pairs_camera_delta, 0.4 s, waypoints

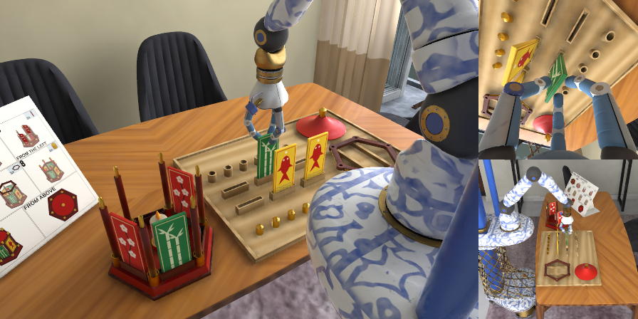R 70 -61 930, 1 82 57, -52 -48 70, 27, tips 0 -21 147, 18 11 146, -18 11 147. Base. Camera 1366, -1 -82 -57

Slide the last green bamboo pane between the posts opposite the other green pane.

position x=+0 y=+4 z=+3 rotation rx=+0.1 ry=-0.1 rz=+0.1 grip=+1 thumb thumb_x=+0 thumb_y=+0 thumb_z=+0 index index_x=+0 index_y=+0 index_z=+0 middle middle_x=+0 middle_y=+0 middle_z=+0 | base forward=+0 left=+0 turn_left=+0.0
